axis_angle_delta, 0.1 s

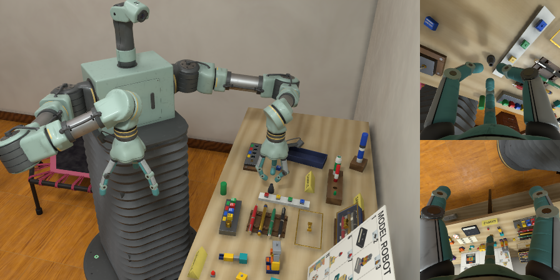R 425 -156 215, 0 0 -100, 0 100 0, 142, tips 0 -82 147, 71 41 147, -71 41 147. L 443 331 70, -1 1 -100, 97 25 0, 28, tips 0 22 146, 19 -11 146, -19 -11 147. Base. Camera 1360 -450 944, -73 43 -53, 50 87 1

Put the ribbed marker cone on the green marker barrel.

right position: 0.0 0.0 0.0; rotation: 0.58 -0.81 -0.04 0.1
left position: 0.2 0.0 -0.7; rotation: -0.20 -0.19 0.96 0.7; gripper: 2.8; thumb: 0.0 0.0 0.0; index: 0.0 0.0 0.0; middle: 0.0 0.0 0.0
base: 0.0 0.0 0.0
